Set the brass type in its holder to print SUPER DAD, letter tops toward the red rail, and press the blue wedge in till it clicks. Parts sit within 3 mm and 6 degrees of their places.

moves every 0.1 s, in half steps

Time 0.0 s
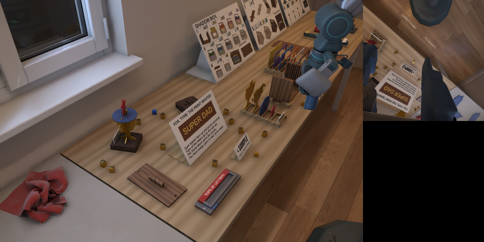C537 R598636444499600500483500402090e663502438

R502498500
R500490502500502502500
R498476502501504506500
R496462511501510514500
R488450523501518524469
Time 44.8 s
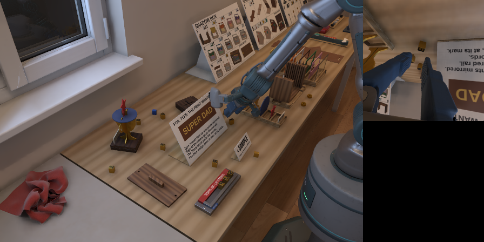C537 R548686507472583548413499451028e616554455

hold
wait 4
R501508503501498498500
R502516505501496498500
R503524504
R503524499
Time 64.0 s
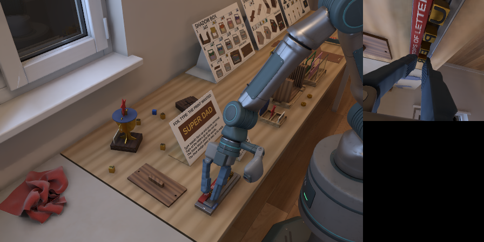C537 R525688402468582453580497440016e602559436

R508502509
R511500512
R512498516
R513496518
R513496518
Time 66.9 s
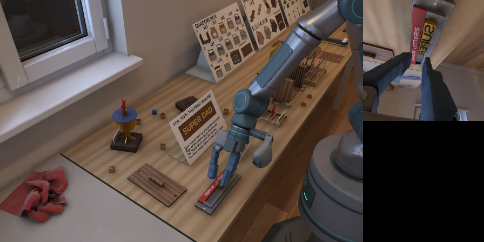C537 R533685413468582453579496439028e611555441

R470426535481542488500
R456422550476554486500
R449422557475560483500
R449426559473562480500
R449432560472564478500
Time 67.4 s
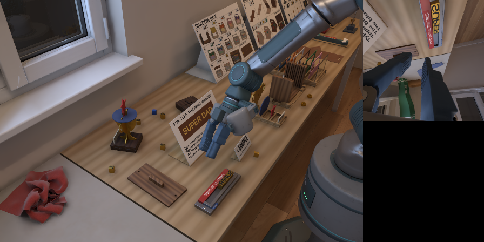C537 R522664425457578454540471413028e620551445

R447438561473564479500
R447444560473562478500
R446452562474562477500
R446458565473562476500
R448462566472562478500
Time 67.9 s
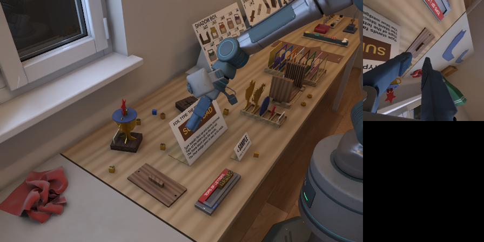C537 R509652440450577460487448415028e620552448

R448468566472564480500
R448474567473564483500
R450480570473564482500
R451488571472562483500
R450494571471564484500
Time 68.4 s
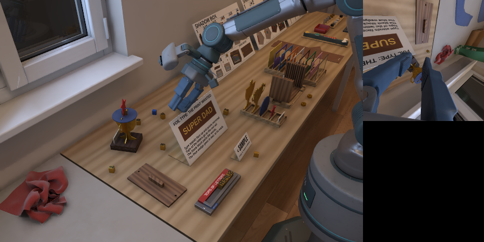C537 R495645460445578471434437458028e613555452

R452500571471564485500
R453506574472564486500
R454512572471564487500
R455520572471564489500
R455526572472564490500
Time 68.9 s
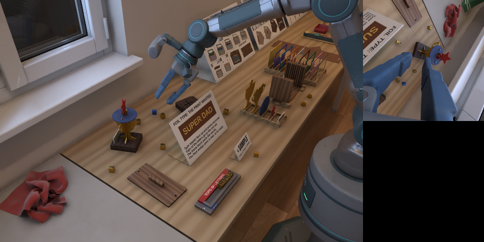C537 R482648479442579482419444518028e602561459

R458534570469564489500
R458540569469566489500
R457548568470566489500
R457554564472564490500
R457562558471564490500
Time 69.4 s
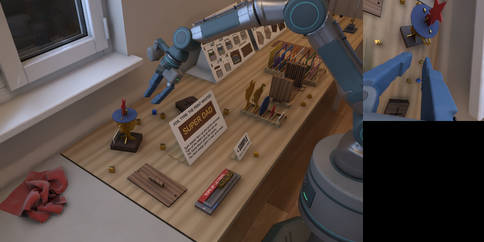C537 R470660497443582492441466573028e589572467

R455566551470564490500
R451568543468562491500
R451566535470558493500
R455556523476550496500
R463546508480540500500
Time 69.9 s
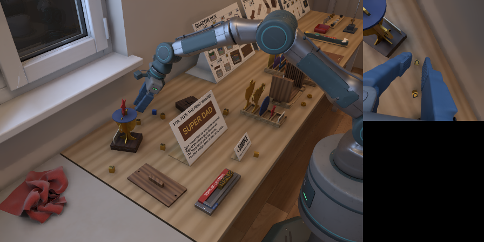C537 R459676508447585498482491598028e574591473

R478538499486526500500
R490532497494514500500
R496520496498506500500
R500512496
hold
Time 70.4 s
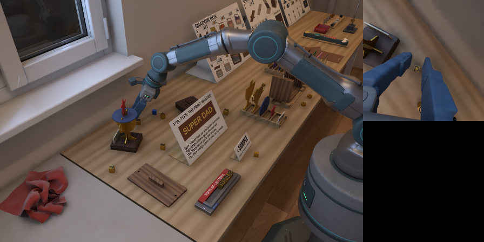C537 R454685508448585499499501600028e571597474

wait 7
R502496498
hold
hold
R506508498500496502500
R508518498500494502500
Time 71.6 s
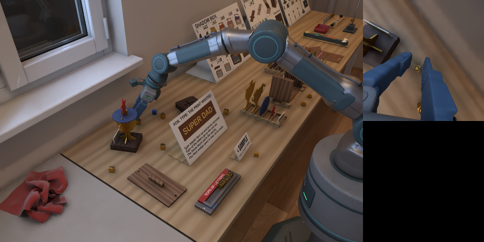C537 R455687508447585498497500600028e571597474

R508526498500494502500
R504524498
R502524498
R502520496
R502512494
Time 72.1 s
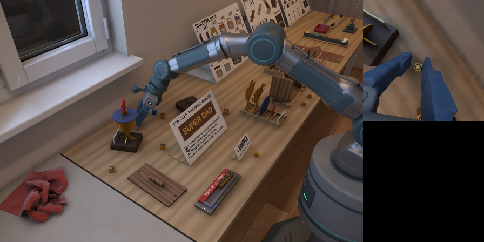C537 R455693508447585497495500600028e570599475

R502504492
R502498492
hold
hold
R502498498500500500472
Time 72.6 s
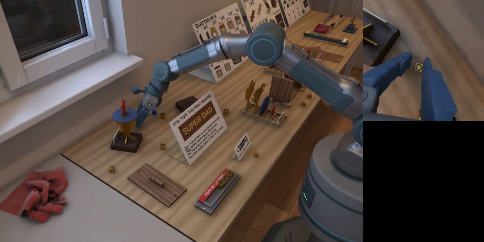C537 R455694507447585497495500600028e570599475

hold
hold
hold
hold
hold
R502480498
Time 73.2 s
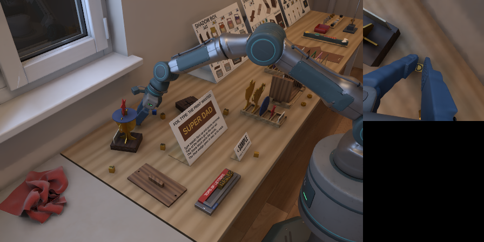C537 R455694507447585497495500600014e569599475

R504462498502498500500
R515440489502488500500
R531432476502476500500
R551420458504462502500
R564418440506450503500
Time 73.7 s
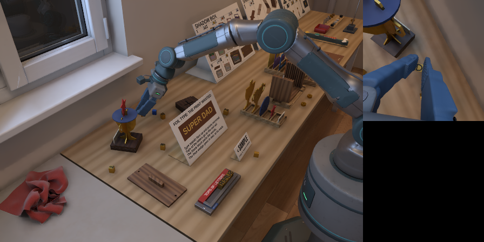C537 R463678501447584489475497597014e576588473

R566412428503444505500
R560412420498442506500
R558414414496442505500
R558420406495440502500
R560428398492436497500
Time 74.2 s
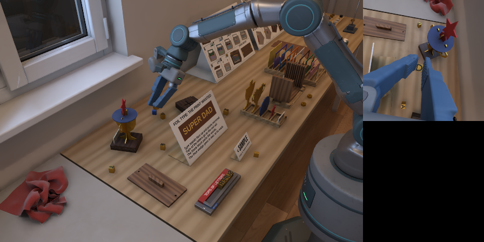C537 R478657479456582463431495572014e588573468

R564440394492434494500
R569456389493434490500
R573468387495432489500
R576486387495432487500
R577502390496432486500
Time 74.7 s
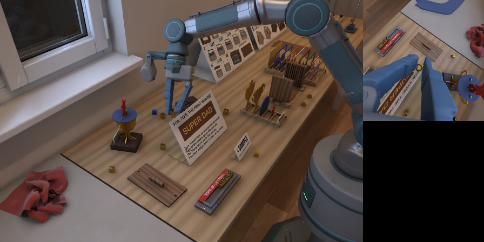C537 R494649454487582445404503527014e589570461

R577520391499432488500
R577532395500434490500
R575548401502436492500
R572558408502436496500
R568568413500436500500
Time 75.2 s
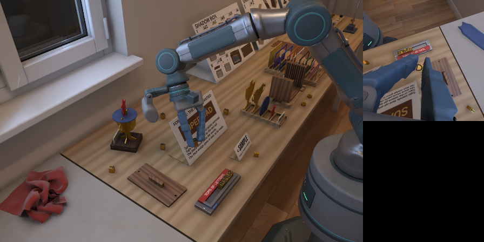C537 R514660426527583451407510464014e585572449

R565568416499438504500
R560564417497440507500
R554556421496444511500
R544550435494454511500
R531544452495464509500
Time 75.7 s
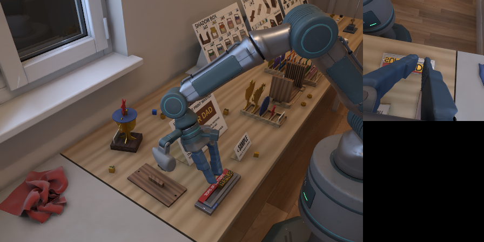C537 R527676406542584466434502424014e582574435

R517536474496478504500
R508528491497490503500
R503520500
R503510500500500500500
R503502500
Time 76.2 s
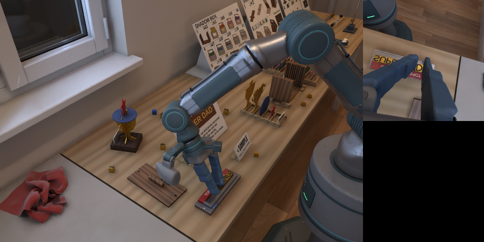C537 R529683403543584468440500420014e580576432

hold
hold
hold
hold
R501498504
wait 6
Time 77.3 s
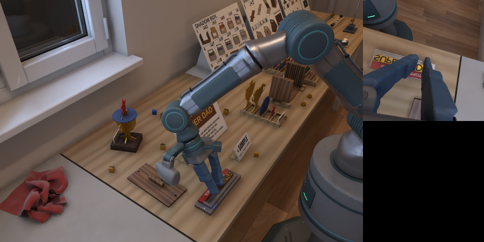C537 R528683404543584468440500420014e580576432

R502508503497500502500
R502518506495498506500
R501522504
R501518502
R501514502
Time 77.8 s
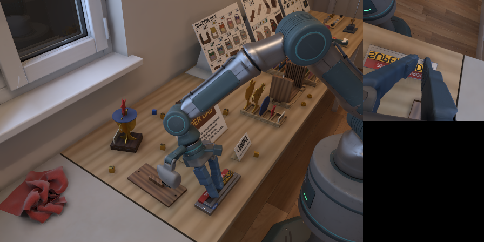C537 R528687404541585467441497419014e579577433

R504508502
hold
R503500500
R504498499
R504500499
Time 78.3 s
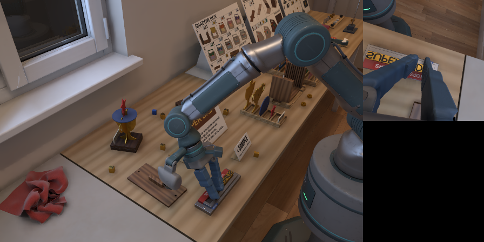C537 R529689404541585467441497419014e578578433

R503506500
R503512500
R501508502
hold
R503500500
hold
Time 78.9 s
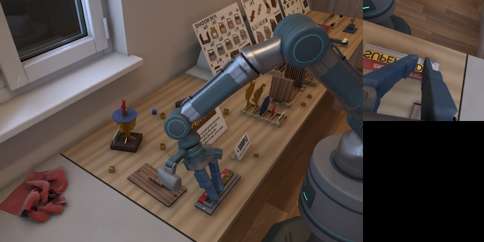C537 R529691404541585467441497419014e578579433

R503500500498500501514
R503500500498500501508
hold
hold
hold
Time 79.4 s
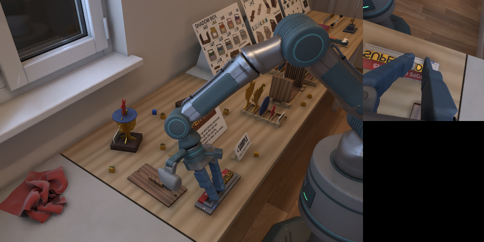C537 R529691404541585466441496419022e578578433

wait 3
R502484499
R500468497500502500500
R505450504500510497500
R515442516501522494503
R533440543502536496500
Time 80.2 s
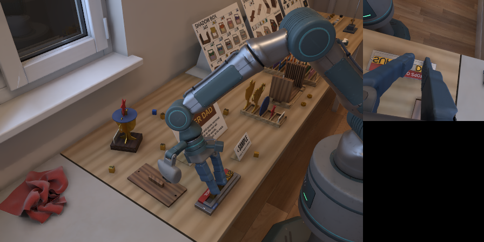C537 R529684404540584465437497422022e582574434

R552444566503546497505
R566454584503552497500
R570468590504556498500
R572482596504556501500
R575490597504556500500
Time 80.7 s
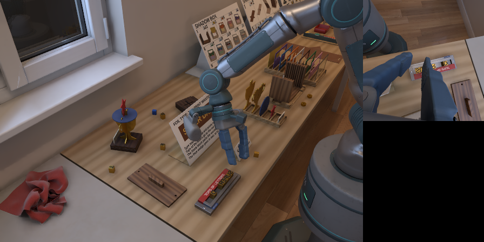C537 R545673426520585451408500462027e605558447

R572500597502556501500
R570510594500556500500
R564522585494552501500
R554530571488548501500
R539536551488540500500
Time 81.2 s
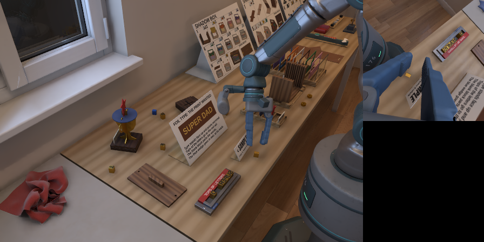C537 R562676449493582443401498510027e622552456

R526540536490532499500
R513536518494520499500
R508530506498510498500
R504520499
R501512498
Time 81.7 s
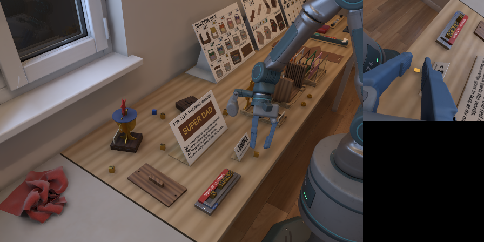C537 R566685454484578440404500527027e618555463

hold
hold
hold
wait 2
R499500498
R499500496
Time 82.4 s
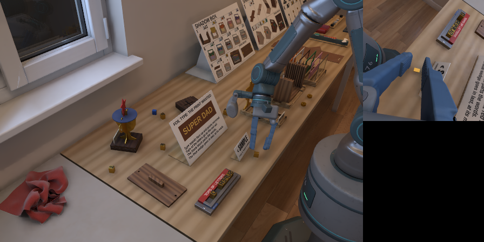C537 R565686454484579441404500527027e618555463

hold
hold
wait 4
R502506501
R501516502501498502500
R501524502
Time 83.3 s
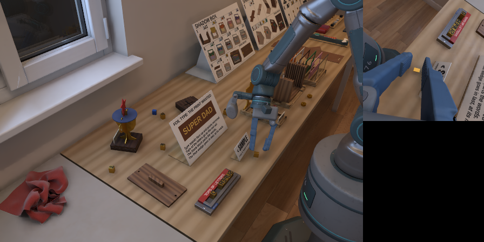C537 R565688454484579441403500526027e616556464

R500526500500498500500
R502524499
R504520499
R508512498
R507506496
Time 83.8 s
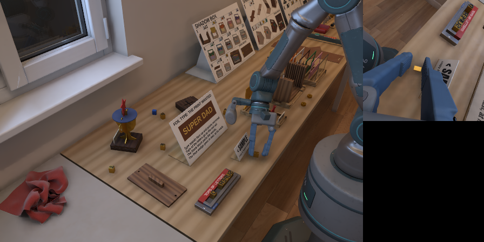C537 R566694454485579440403500525027e611559468

R505500497
hold
hold
R502498499500500500473
hold
hold
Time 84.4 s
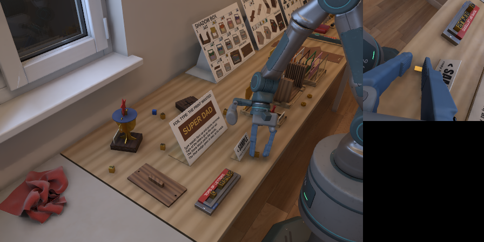C537 R566694454484579440403500525026e611559468

hold
hold
hold
hold
hold
R501480498
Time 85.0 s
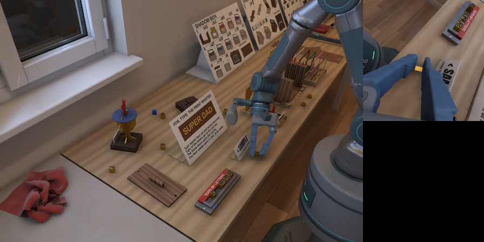C537 R566694454484579440403500525016e611559468

R497462495
R484446479
R465440460500502500500
R441444435500512500500
R423456415502524499500
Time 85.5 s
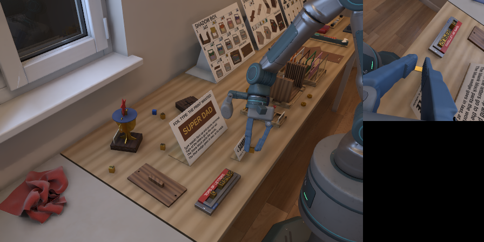C537 R557681444482579442405501531016e618553458

R413470405502532501500
R409480403501536502500
R410488403497536503500
R414494409497532504500
R427504422498522504500
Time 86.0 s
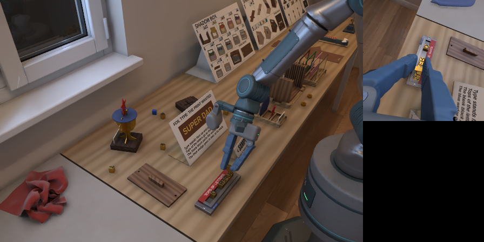C537 R534677419466579450417500556016e617552445

R442512437498512504500
R465520461498506501500
R484522482
R496520495
R500514500
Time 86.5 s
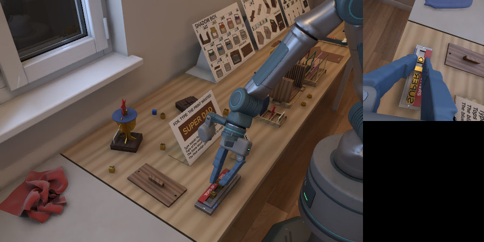C537 R527683411464579450419500559016e608556441

hold
hold
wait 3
R502498503
hold
hold
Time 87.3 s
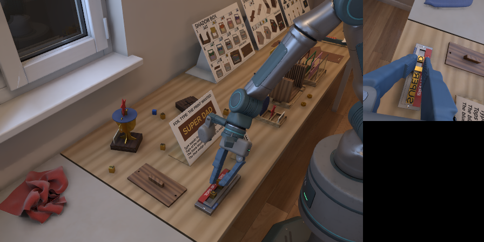C537 R527683412464579450419500559016e608556442

hold
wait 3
R501508502502500503500
R500518503504500505500
R501520502
R501516502
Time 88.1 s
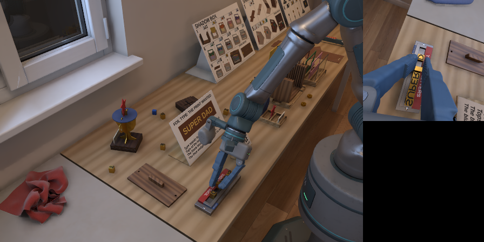C537 R527687412462579452419498559016e605557441

R503512500
R503508500
R502504499
R502500499
hold
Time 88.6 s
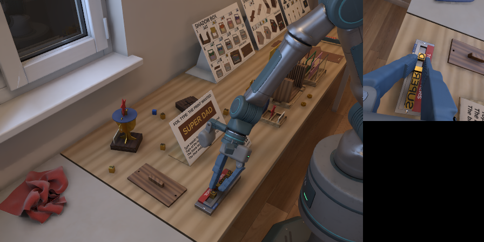C537 R527689412462579452420497559016e604558441

R504498499
R504500502
R502502503
R504500505
R504500505
